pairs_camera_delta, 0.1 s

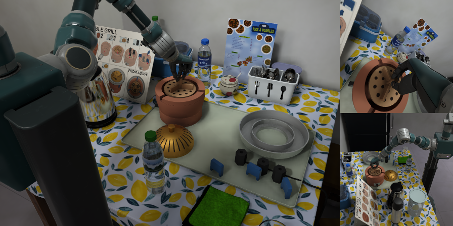R 39 -150 1262, 6 79 60, 65 -49 58, 7, tips 15 35 124, 23 55 124, 7 61 125, -10 43 56, -22 42 50. Base. Camera 845, -4 -80 -60

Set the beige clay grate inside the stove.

position x=+2 y=+16 z=+12 rotation rx=+0.1 ry=+2.2 rz=+0.4 grip=-7 thumb thumb_x=+0 thumb_y=+19 thumb_z=-7 index index_x=-1 index_y=-3 index_z=-1 middle middle_x=-2 middle_y=-17 middle_z=-9 ring ring_x=+0 ring_y=-1 ring_z=+0 little little_x=+1 little_y=-1 little_z=+1 | base forward=+0 left=+0 turn_left=+0.0
